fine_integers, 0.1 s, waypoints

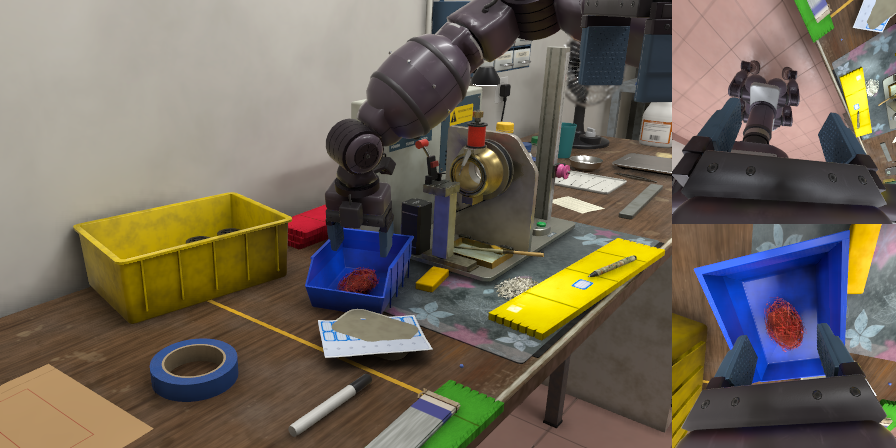R 664 -511 88, -9 -22 -97, -92 40 0, 73. L 482 -71 402, 0 0 -100, 0 -100 0, 94. Camera 761 461 468, -5 -94 -34, -100 6 0
66446,-51110,8830,16140,-24592,1960,7300,48201,-7086,40230,-31411,9,10,9400

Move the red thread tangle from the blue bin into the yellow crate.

66137,-51657,2332,16166,-24601,1984,7300,48144,-7054,40262,-31415,2,9,9400
